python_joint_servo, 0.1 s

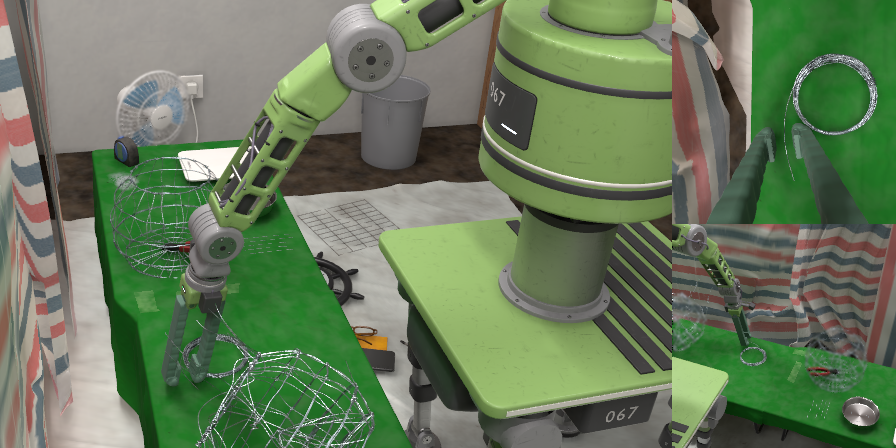R joints 10 117 34 -18 19 -92, 685 -136 38, 16 -13 -98, -98 -16 -14, 25. Torso joints 8. Camera 853 1121 1111, -28 -81 -51, -95 29 6
arm.servo_j([0.167, 2.045, 0.595, -0.314, 0.336, -1.599])
arm.gripper.move(0.025)
torso.move(0.008)

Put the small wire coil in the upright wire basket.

arm.servo_j([0.169, 2.040, 0.608, -0.316, 0.322, -1.598])
arm.gripper.move(0.000)
